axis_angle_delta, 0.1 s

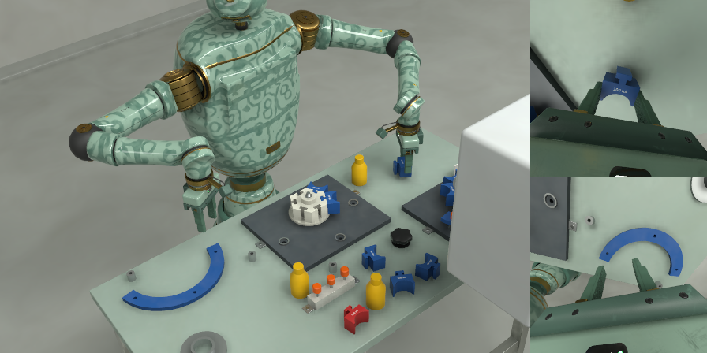R 335 -404 149, 0 -1 -100, 38 -92 0, 48. L 465 261 26, 0 0 -100, -75 66 0, 54. Base. Camera 1457 -1113 1244, -62 51 -59, 68 73 -8

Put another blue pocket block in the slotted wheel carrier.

right position: 0.0 0.0 0.0
left position: -1.0 -2.3 3.9; rotation: 0.03 0.00 1.00 8.2; gripper: 4.4
base: 0.0 0.0 0.0
